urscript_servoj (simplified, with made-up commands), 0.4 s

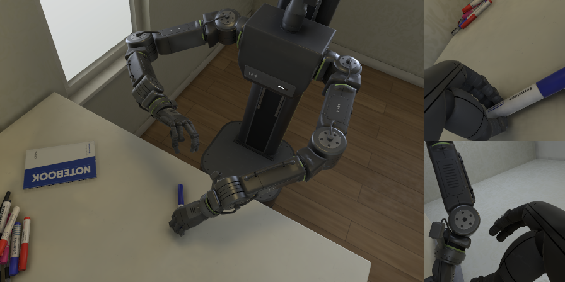R joints 69 51 -61 102 124 -27 -68, 577 -70 195, 54 58 -61, -2 74 68, 54, tips 13 6 105, 20 72 105, 6 73 105, -8 34 55, -18 33 50. L joints 86 14 -95 54 97 -40 -7, 685 -1 12, 4 -10 -99, -72 69 -10, 13, tips 11 -30 103, 18 -54 105, 4 -57 106, -11 -52 103, -24 -51 92. Torso joints 531. Camera 1018 177 898, -57 -23 -79, -49 87 10
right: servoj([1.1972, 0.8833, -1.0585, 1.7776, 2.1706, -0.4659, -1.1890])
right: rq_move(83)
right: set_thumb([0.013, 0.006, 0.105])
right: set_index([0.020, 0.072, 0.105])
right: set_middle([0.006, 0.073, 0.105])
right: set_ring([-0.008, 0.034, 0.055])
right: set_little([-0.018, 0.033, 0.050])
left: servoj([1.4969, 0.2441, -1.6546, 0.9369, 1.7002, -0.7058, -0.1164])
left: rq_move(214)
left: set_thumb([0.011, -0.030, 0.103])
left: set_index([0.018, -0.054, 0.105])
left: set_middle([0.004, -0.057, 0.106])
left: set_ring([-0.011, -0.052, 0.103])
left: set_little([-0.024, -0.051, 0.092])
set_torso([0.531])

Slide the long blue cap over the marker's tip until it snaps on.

right: rq_move(81)
right: set_thumb([0.013, 0.005, 0.105])
right: set_index([0.020, 0.073, 0.105])
left: rq_move(255)
left: set_thumb([0.012, -0.036, 0.102])
left: set_index([0.018, -0.053, 0.105])
left: set_middle([0.004, -0.055, 0.106])
left: set_ring([-0.011, -0.050, 0.103])
